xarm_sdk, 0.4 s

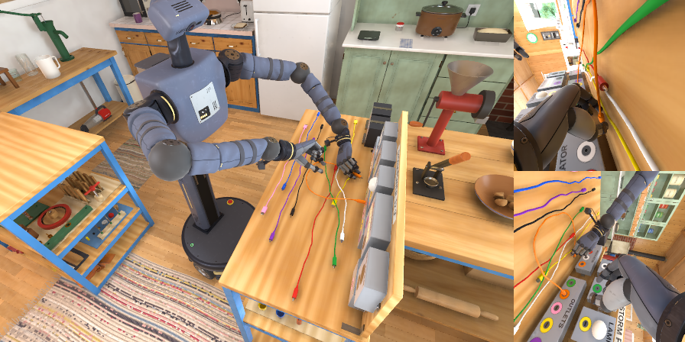R 581 34 1054, 80 15 -57, -19 98 0, 12, tips 15 28 124, 15 66 126, 6 43 74, -10 40 66, -21 39 59. L 665 245 870, 81 -12 -57, 13 99 -3, 11, tips 14 -28 124, 15 -65 125, 7 -43 74, -10 -40 66, -21 -39 60. Base. Camera 792 -611 1691, -43 57 -70, 83 55 -7
right.set_servo_cartesian([580.9, 34.2, 1053.7, -179.8, 55.0, -168.8])
right.set_gripper_position(108)
right.move_thumb(15.4, 27.6, 124.3)
right.move_index(14.9, 66.5, 125.8)
right.move_middle(6.4, 43.1, 73.6)
right.move_ring(-9.8, 40.1, 66.0)
right.move_little(-21.1, 39.5, 59.1)
left.set_servo_cartesian([665.1, 245.4, 870.5, -177.2, 54.9, 174.9])
left.set_gripper_position(101)
left.move_thumb(13.5, -28.0, 123.9)
left.move_index(15.2, -65.3, 125.3)
left.move_middle(6.5, -43.4, 74.1)
left.move_ring(-10.4, -40.0, 66.1)
left.move_little(-21.5, -39.1, 60.1)
base.move(0.0, 0.0, 0.0)

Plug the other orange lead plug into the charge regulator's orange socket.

right.set_servo_cartesian([581.1, 34.2, 1053.5, -179.8, 55.0, -168.8])
right.set_gripper_position(111)
right.move_thumb(16.1, 27.5, 124.3)
right.move_index(14.8, 66.1, 125.7)
right.move_middle(6.5, 43.3, 73.2)
right.move_ring(-9.9, 40.0, 65.9)
right.move_little(-20.8, 39.5, 59.2)
left.set_servo_cartesian([665.1, 245.6, 869.1, -177.1, 54.7, 175.0])
left.set_gripper_position(45)
left.move_thumb(15.4, -33.1, 124.1)
left.move_index(15.1, -61.4, 125.3)
left.move_middle(6.5, -43.5, 73.9)
left.move_ring(-10.5, -40.0, 66.1)
left.move_little(-21.0, -39.8, 59.7)
